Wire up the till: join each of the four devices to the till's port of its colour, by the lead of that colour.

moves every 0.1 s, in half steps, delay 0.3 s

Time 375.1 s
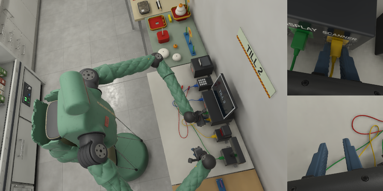C562 R539877327470584546470446579029e462852218 L574896390567573512518499402017e479825492

R475462528494524520500 L499496503
R469448540491532528500
R468442547489538533500 L496494502501500497500
R465436550489542535500 L482474499
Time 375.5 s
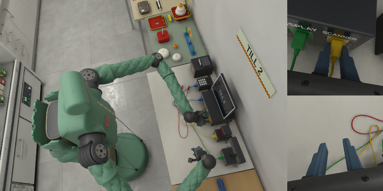C562 R538876328469583546474446580032e463852218 L574896390567573512518499402017e479825492

R464436548489540535500 L465454500500502500511
R463434549489542535500 L450436515503516501500
R463436549489540535500 L446450541506532504500e472450569
R467440549489542535500 L458476562509546505500e460444583
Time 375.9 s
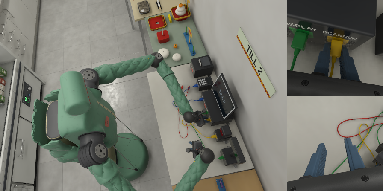C562 R532865337464579549508450586034e466853222 L573896390567573512518500402018e479825492

R474444551490542537500 L467496574510552509500e454442584
R479450551490542537500 L472506580510556509500e449442582
R479452551490542537500 L474504579510558509500e450434575
R481458550489540535500 L468504577510556509500e454432564
